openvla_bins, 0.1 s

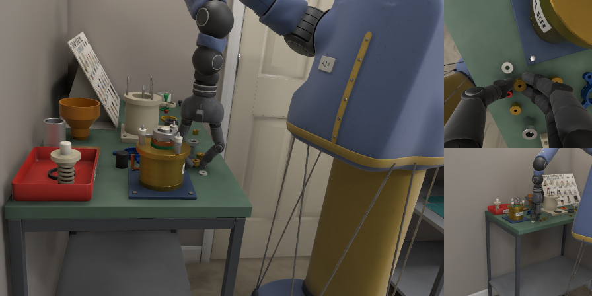R -67 31 1022, -12 94 33, -99 -15 7, 13, tips 0 -18 176, 15 17 178, -15 18 178. Camera 400, 13 -94 -33

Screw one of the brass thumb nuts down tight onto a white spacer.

129 117 124 129 127 128 1 128 128 128 128 127 128 128 127 128
